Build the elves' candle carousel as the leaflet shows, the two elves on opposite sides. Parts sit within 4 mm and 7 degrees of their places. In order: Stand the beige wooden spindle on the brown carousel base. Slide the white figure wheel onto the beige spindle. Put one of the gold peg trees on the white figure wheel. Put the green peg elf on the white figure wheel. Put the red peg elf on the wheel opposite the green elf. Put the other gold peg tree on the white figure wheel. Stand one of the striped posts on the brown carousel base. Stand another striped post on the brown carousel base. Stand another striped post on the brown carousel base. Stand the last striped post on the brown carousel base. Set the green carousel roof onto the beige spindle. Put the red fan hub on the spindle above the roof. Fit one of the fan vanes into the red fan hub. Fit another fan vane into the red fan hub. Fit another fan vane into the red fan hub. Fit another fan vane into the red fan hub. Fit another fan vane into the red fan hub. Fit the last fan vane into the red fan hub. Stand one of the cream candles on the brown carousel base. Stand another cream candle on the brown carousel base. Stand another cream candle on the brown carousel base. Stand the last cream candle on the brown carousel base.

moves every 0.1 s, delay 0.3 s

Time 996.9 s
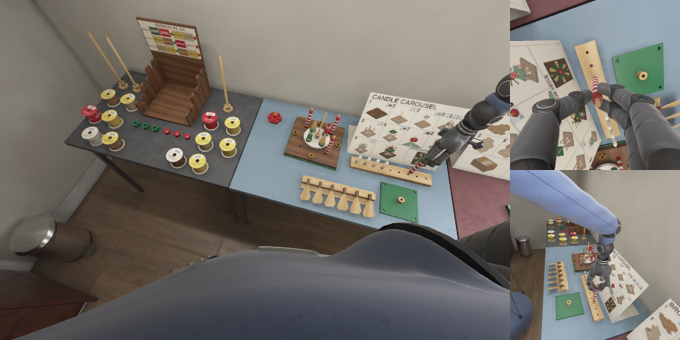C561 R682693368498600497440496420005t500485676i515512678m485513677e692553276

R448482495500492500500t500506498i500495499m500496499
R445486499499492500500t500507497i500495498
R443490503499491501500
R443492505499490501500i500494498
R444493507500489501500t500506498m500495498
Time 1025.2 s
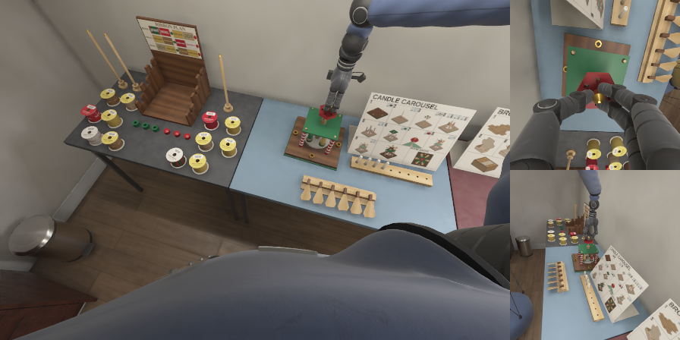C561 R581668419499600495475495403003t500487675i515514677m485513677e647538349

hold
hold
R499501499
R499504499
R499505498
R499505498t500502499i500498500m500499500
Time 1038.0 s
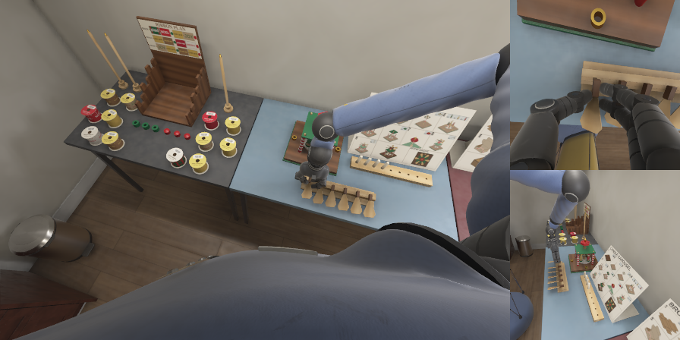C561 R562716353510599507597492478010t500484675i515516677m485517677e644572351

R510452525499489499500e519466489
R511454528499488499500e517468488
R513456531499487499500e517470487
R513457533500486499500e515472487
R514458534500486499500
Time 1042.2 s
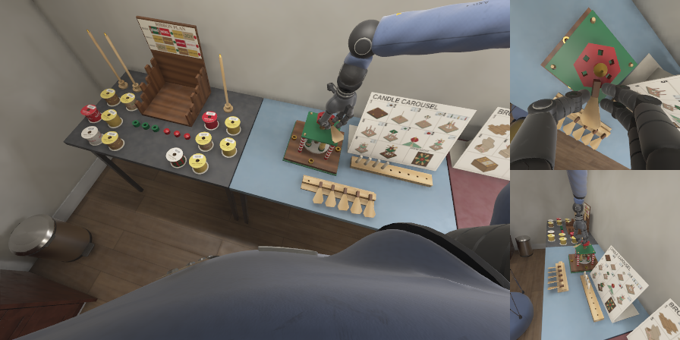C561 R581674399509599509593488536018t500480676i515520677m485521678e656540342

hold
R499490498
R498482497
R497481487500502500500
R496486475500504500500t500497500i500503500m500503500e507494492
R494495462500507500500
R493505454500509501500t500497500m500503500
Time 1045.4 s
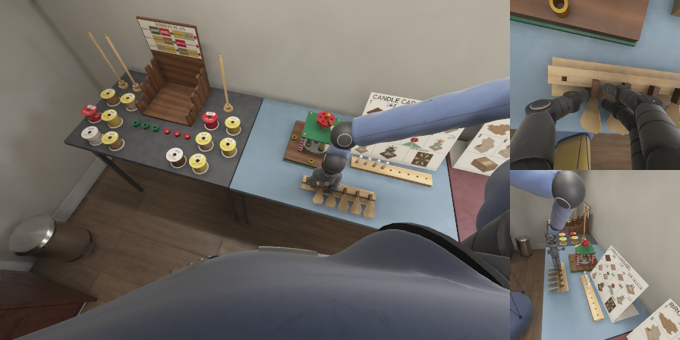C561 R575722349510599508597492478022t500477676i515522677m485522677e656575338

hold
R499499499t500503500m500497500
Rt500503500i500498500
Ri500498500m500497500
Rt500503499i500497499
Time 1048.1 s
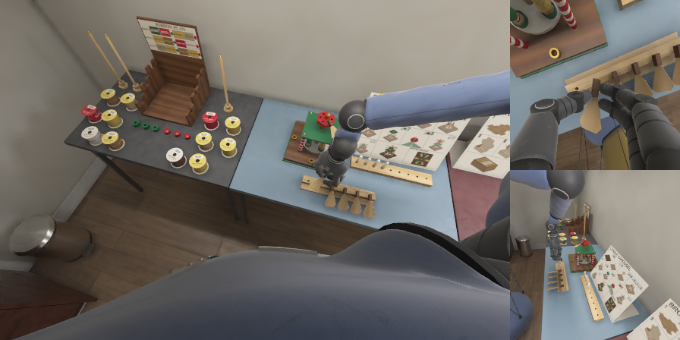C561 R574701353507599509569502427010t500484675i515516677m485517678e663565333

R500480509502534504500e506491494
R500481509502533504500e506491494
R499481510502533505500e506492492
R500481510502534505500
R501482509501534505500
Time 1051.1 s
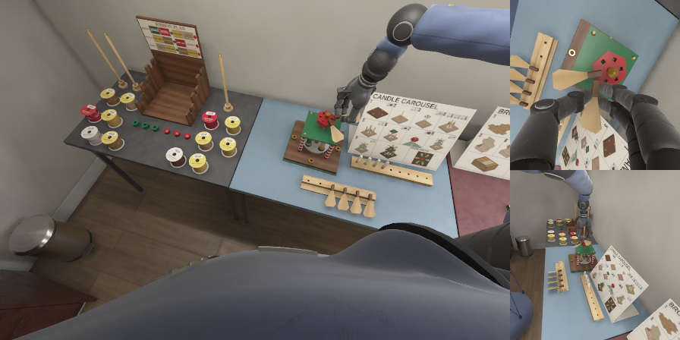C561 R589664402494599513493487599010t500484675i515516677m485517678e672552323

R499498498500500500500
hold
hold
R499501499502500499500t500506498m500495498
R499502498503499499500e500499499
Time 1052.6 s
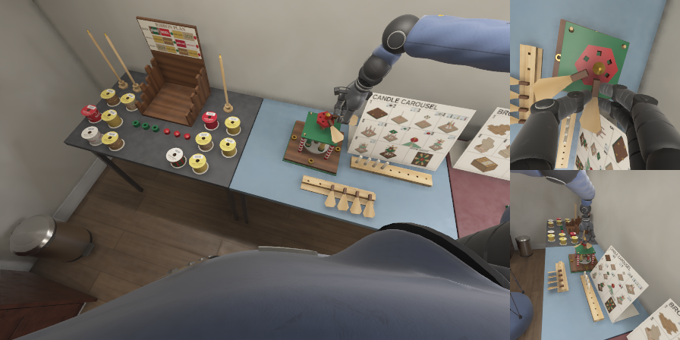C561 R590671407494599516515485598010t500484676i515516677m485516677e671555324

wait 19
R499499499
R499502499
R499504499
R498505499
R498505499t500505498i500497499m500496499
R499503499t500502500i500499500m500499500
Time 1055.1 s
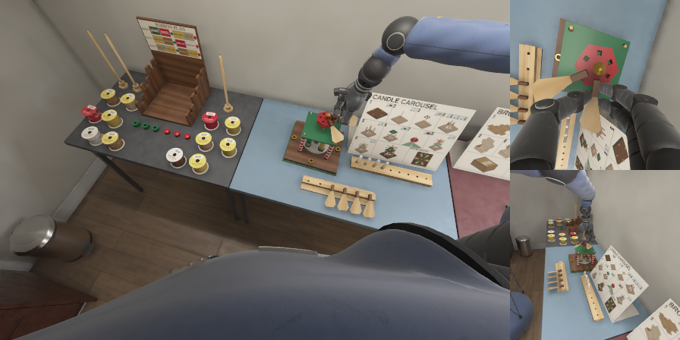C561 R590672407494599516515485598010t500484676i515516677m485516677e671555324

Rt500499500i500501500m500501500
Rt500498500i500502500m500502500
Rt500496500i500504500m500503500
Ri500504500m500503500
Ri500504500
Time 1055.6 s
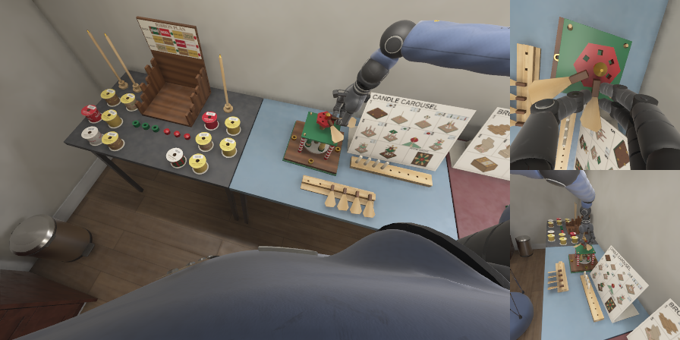C561 R590674407494599516515485598012t500483676i515516678m485518678e670556324

hold
hold
hold
hold
R499489499
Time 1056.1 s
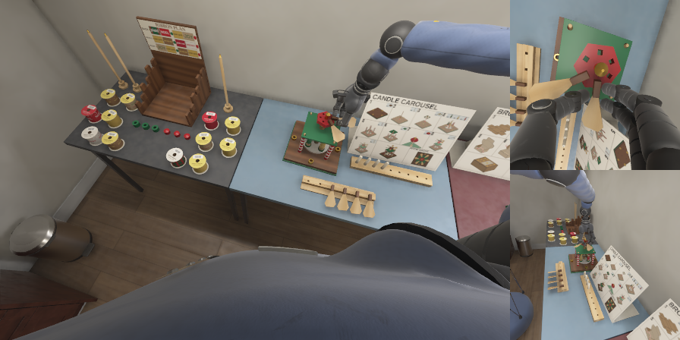C561 R590674407494599516515485598019t500479676i515521677m485521678e670556324

R499480498500499500500
R498475495500491498500t500498500
R499474490501482496500t500495501i500504501m500504500
R498480482501475495500t500495501
R498489474501470494500e507493490
R497496472501467494500t500498500m500502500e505496491
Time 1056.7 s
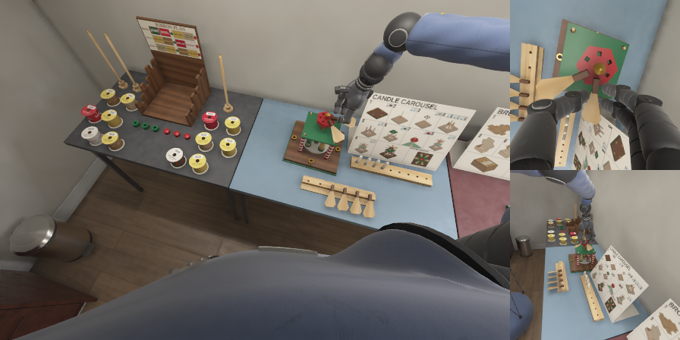C561 R590668406494599516509485598019t500479676i515521677m485521678e671554323

R498501472500467494500e507498490
R498504474500467493500t500499500
R498505477500467493500
R498505477500466494500
R498506477500467494500
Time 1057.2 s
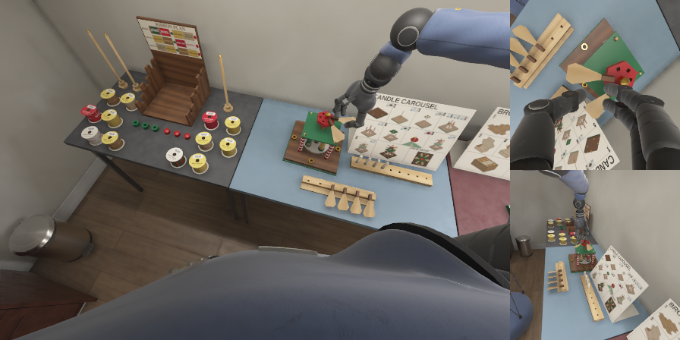C561 R589663394496599515454485587028t500474677i515525678m485525678e675550318

R499507479500467494500e504500494
R498507480500467494500
R498507481500467494500
R498508481499467494500
R498508482499467495500
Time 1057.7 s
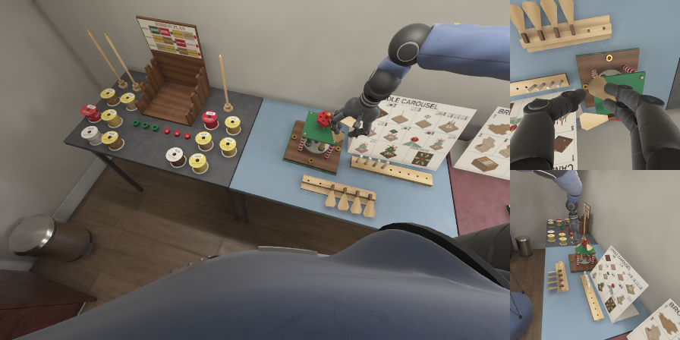C561 R589666384498599514413492548029t500474677i515525678m485525678e676551315

R498508482499467495500e503500496
R499509482499466495500
R498509484500467495500
R498509483500467495500
R498510483499467495500
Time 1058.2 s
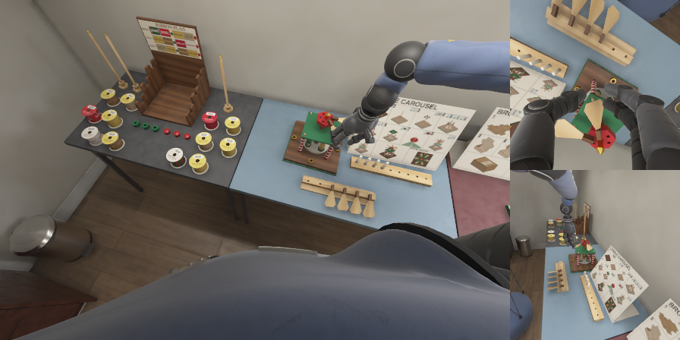C561 R588672373500599512402502481029t500474677i515525678m485525678e677552314

R498510484499467495500e499503499
R498511485499467495500e499501500
R499511485498467495500
R499512485498467495500
R498513485499467495500
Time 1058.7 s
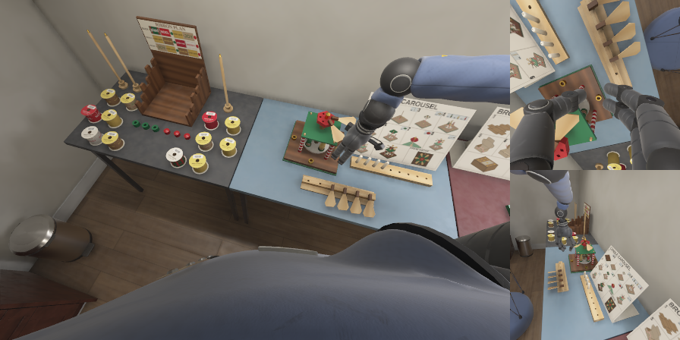C561 R588678364502599511433510426029t500474677i515525678m485525678e677553314

R498513485499466495500
R498514486498467495500
R499515487498467496500e499504500
R499516487498466496500
R498516487498467496500
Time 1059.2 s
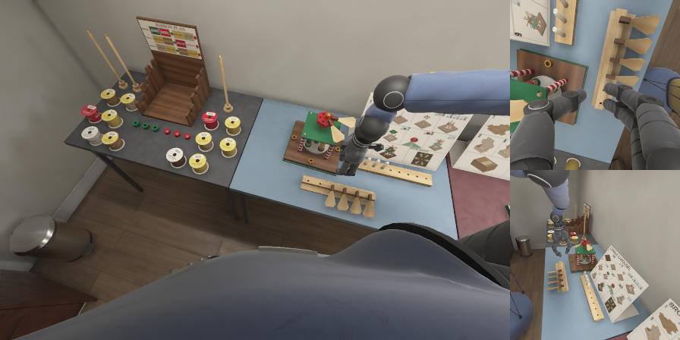C561 R588686357504599510491511401029t500474677i515525678m485525678e676557315

R498518488497467496500
R499520489497467496500
R499522489497467496500e495508505
R499523490498467496500e494507506
R498526491498467496500
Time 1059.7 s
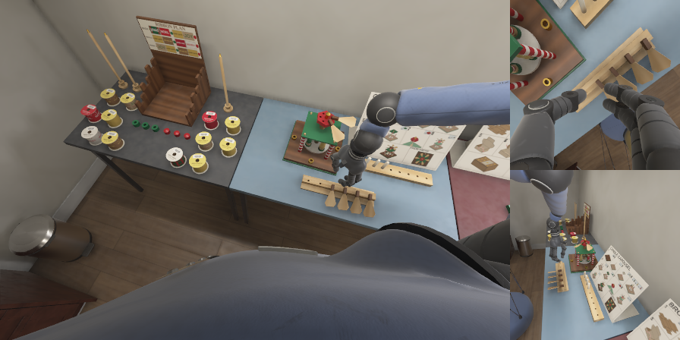C561 R587695351506599509552504415029t500474677i515525678m485525678e675560317

R499528493497468496500
R499525495497474497500
R499519497499482498500
R499509498500491499500
R499502499500497500500
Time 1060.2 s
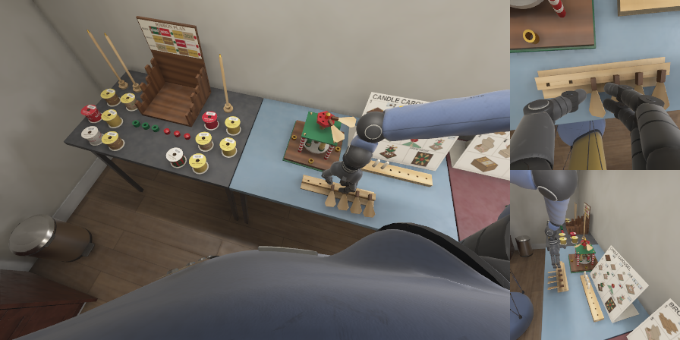C561 R587710346509599507592495461029t500474677i515525678m485525678e670566323

hold
hold
R499504499
R499510498t500504500i500496500m500496500
R499513498t500503499i500498499m500498499
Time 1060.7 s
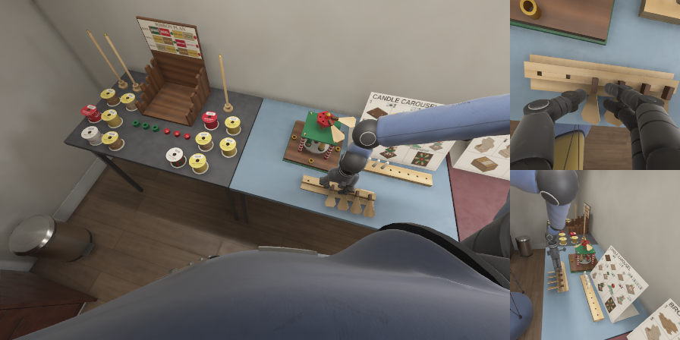C561 R587716345509599508597493478029t500474677i515525678m485525678e669569324

R499512499t500506498i500495499m500496499
R499507499t500501500i500499500m500499500
R499501499t500503500i500498500m500498500
Rt500504499i500496499m500496499
Rm500497499
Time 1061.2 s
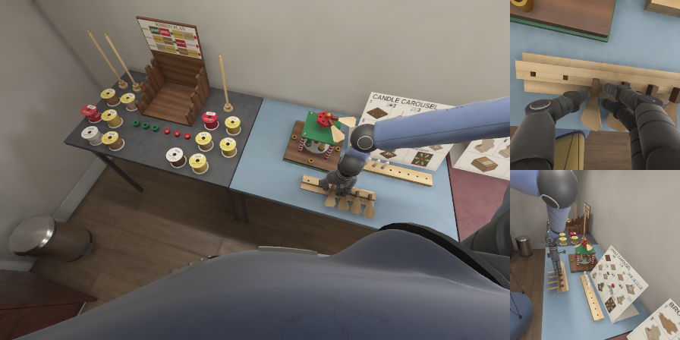C561 R587721345509599507597493478022t500477676i515522678m485523677e668572325

Rt500505498i500495499m500496499
Rt500504499i500496499m500497499
Rm500497499
Rt500503500m500497500
Ri500497500
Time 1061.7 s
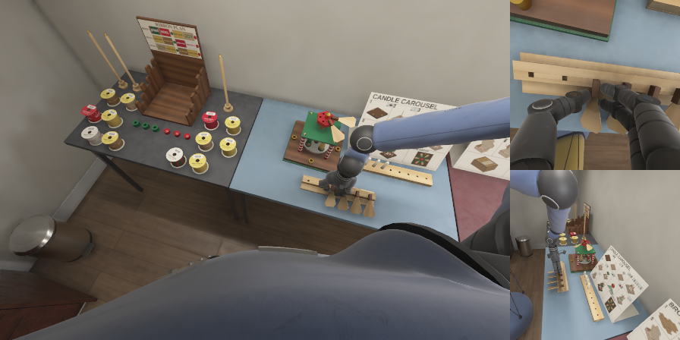C561 R587722345509599508597493478014t500482675i515518677m485519677e668573325

Rt500503499m500497500
Rt500504499m500496499
R499498499i500496499
R499494499m500496499e502495499
R499490499t500505499
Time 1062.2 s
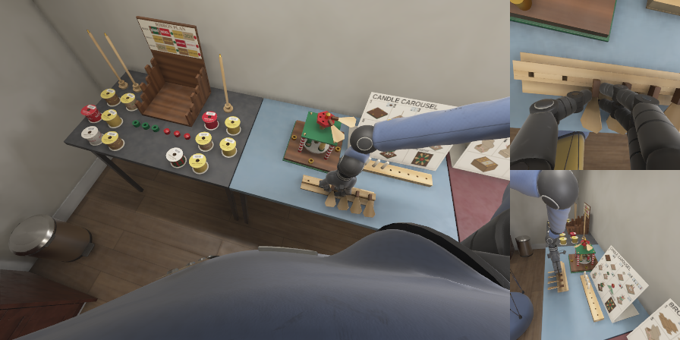C561 R587722345509599508597493478011t500484675i515516677m485518677e668572325

R499487499m500496499
R499488498t500505498i500496499
R499492498t500505498m500495499
Ri500495499
hold
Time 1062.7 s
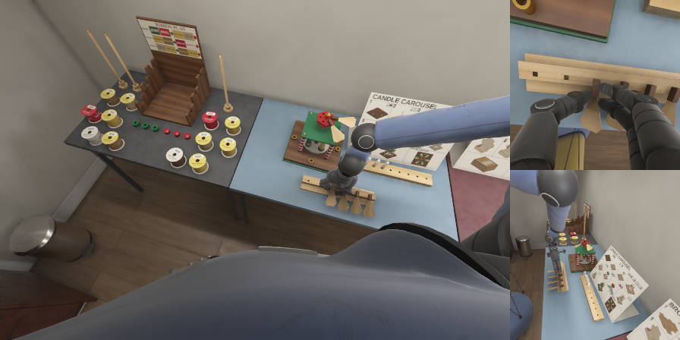C561 R587719345509599508597493478010t500484676i515516677m485517677e668570325

hold
R500487500501506501500
R500474501501513502500
R501461504502522503500
R501455507502529504500e514478484
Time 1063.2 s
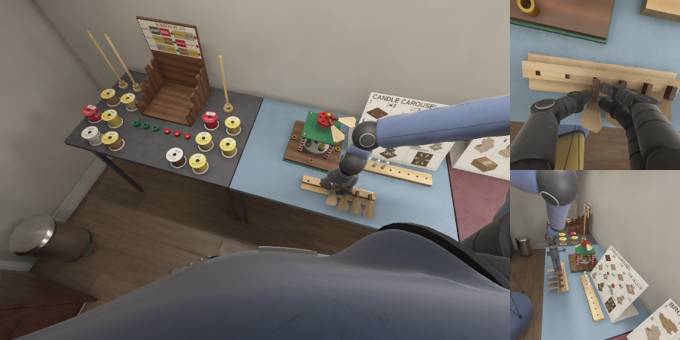C561 R587717345509599508597493478010t500484676i515516678m485517678e669570324

R502455511501533504500
R503458515501534504500
R503462517501535504500
R502466518501535504500
R501469519501534504500e506488492
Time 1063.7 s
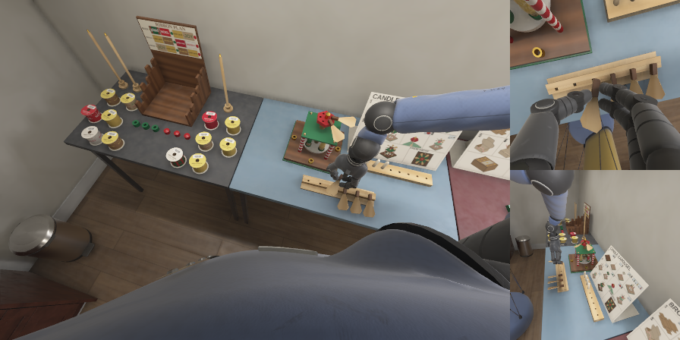C561 R588700348506599508583499444010t500484676i515516678m485517678e675560317

R501472520500534504500e504488495
R501474522500534505500e503491494
R501475522500534504500e504491496
R500477522500534504500e501492499
R499478523499534504500
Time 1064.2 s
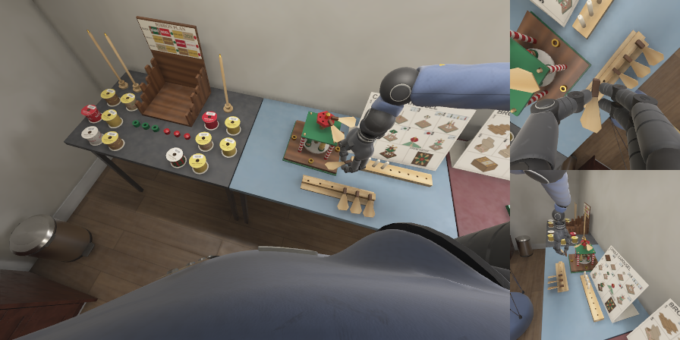C561 R589681358503600507531506405010t500484676i515516678m485517678e678553313

R500479524499534504500
R500480525499535504500
R499482525499534504500
R499482526499534504500e497495507
R498483527498534504500e496494508
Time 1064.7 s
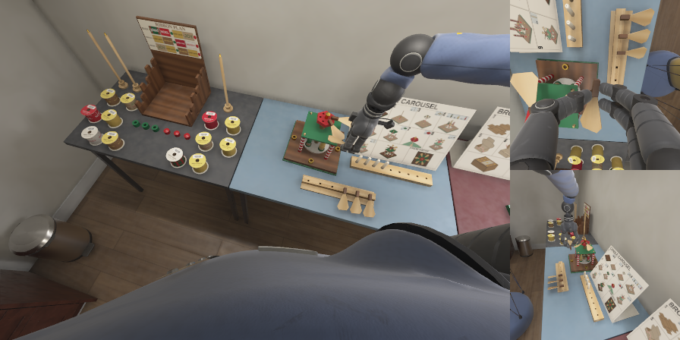C561 R590668372498600506460504408010t500484676i515516678m485517678e678549313

R497484528498534504500e495495509
R497486529498534504500
R497486531498534504500
R497489533497533503500
R496492534497533503500
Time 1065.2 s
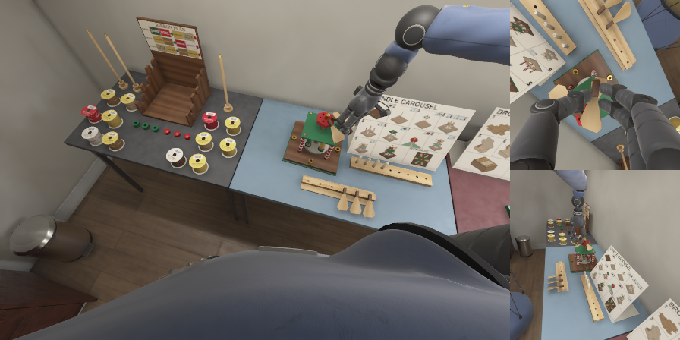C561 R590660387494600505413497452010t500484676i515516678m485517678e675547317

R494496537497534504500e486500519
R495502538497534504500
R494513535497532503500
R495524527497528502500
R496527515498521502500
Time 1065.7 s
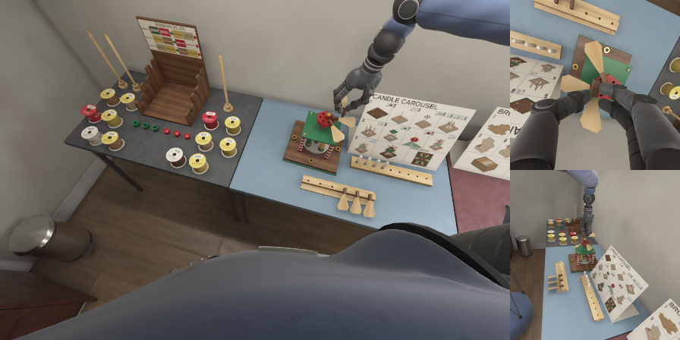C561 R589655406490599504402489514010t500484676i515516678m485517678e669546326

R498524506499515502500
R500513500500508501500
hold
R499498498
hold
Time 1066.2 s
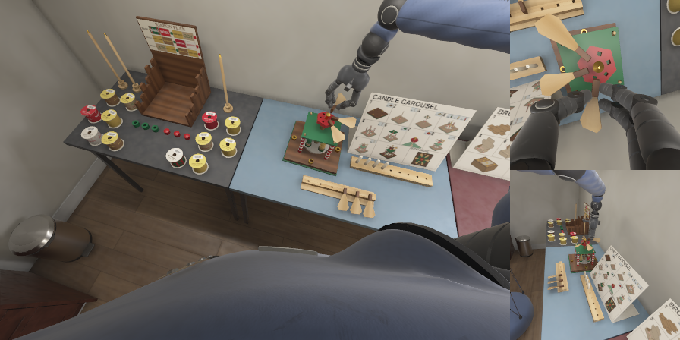C561 R587666419487599503418487556010t500484676i515516678m485517678e663553334

hold
R498501498502500500500
R497502497503500501500
hold
hold
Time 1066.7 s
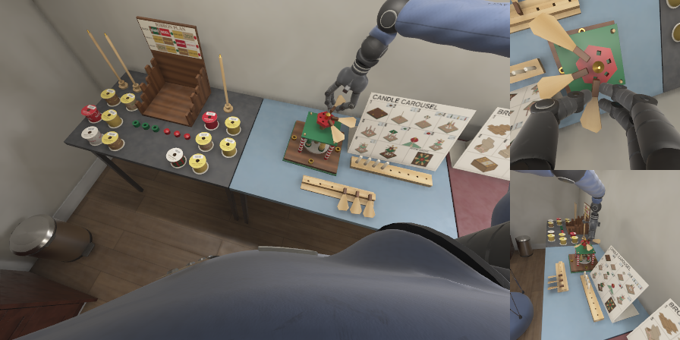C561 R587668419487599504421487559010t500484676i515516678m485517678e663554334

hold
hold
R499502500e499500501
R499504500e498500502
R499502499
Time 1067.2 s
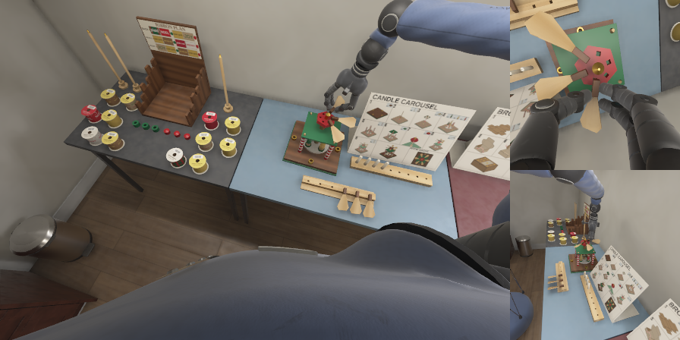C561 R586669419486599507421485559010t500484676i515516678m485517678e664554333

R499499499
hold
hold
hold
R499503499
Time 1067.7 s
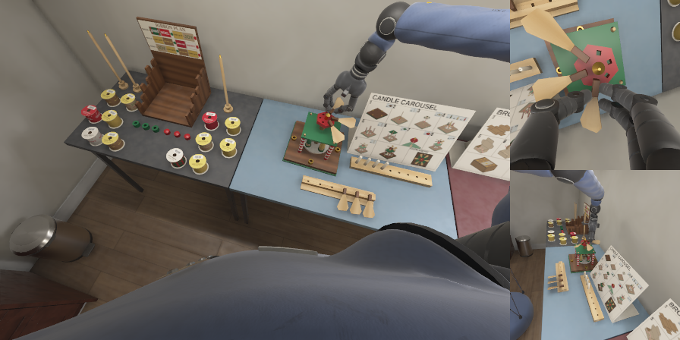C561 R586672419486599506421485559010t500484676i515516678m485517678e663555333

R499508499i500496499m500496499
R499506499t500502500i500499500m500499500
Rt500499500i500501500m500501500
Rt500498500i500502500m500502500
Rt500496500i500504500m500503500
Rt500496500i500504500m500504500
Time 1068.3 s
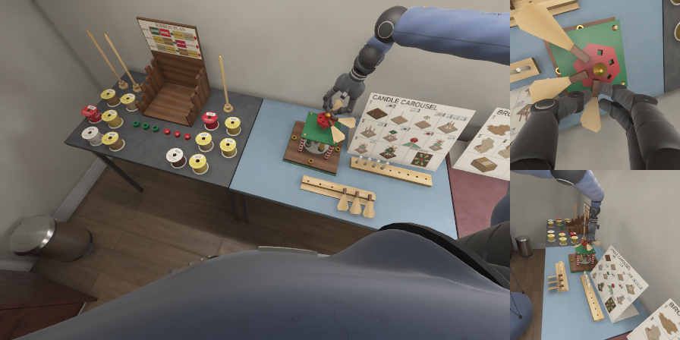C561 R586674419486599506421485559010t500484676i515516678m485517678e663556334

Ri500504500m500503500
Rt500497500
Ri500502500
hold
Rt500499501
